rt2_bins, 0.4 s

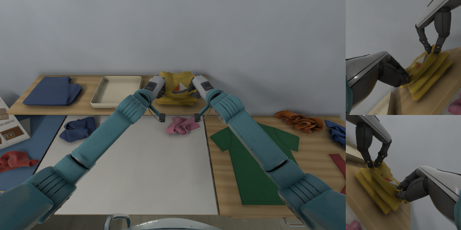R 592 -81 420, 58 21 -79, 74 27 62, 3, tips 16 34 126, 23 51 126, 4 54 127. L 591 39 420, 58 -21 -79, -74 26 -62, 1, tips 13 -35 125, 18 -50 125, 5 -51 126. Base. Head 0 50. Camera 89 0 856, 65 0 -76, 0 -100 0

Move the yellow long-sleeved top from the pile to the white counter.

0 132 127 146 128 128 126 255 128 128 128 128 128 128 128 128 128 133 128 146 128 128 128 255 128 128 128 128 128 128 128 128 128 128 128 128 128 128
